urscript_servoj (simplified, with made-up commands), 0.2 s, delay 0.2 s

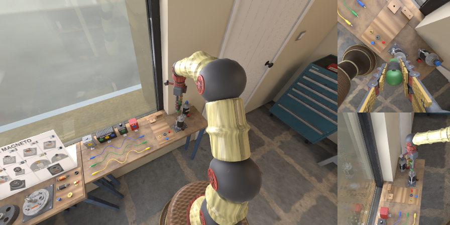R joints 4 18 21 82 0 58 118, 648 -41 290, -1 -1 -100, 85 -52 0, 31. Torso joints 284. Camera 51 172 952, 63 -16 -76, -24 -97 0
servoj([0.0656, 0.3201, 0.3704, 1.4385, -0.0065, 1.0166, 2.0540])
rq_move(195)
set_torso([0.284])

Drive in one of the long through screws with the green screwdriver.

servoj([0.0684, 0.3157, 0.3804, 1.4456, -0.0055, 0.9987, 2.8428])
rq_move(220)
